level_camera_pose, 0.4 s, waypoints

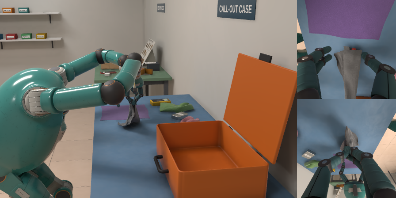R -78 452 1576, -5 93 37, -99 0 -14, 0, tips 0 -3 146, 12 1 147, -12 6 148. L -126 515 1744, 0 100 0, 99 0 15, 74, tips 0 46 145, 12 -45 147, -12 -45 147. Base. Camera 1419, 0 27 96, 100 1 0
R481613644495593537401500486000t500500500i500500500m500500500 L469629686500600500599500515074t500500500i500500500m500500500 B500500500

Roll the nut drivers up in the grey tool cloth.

R481611643495593537401500486000t500514492i500489495m500487494 L469629686500600500599500515075
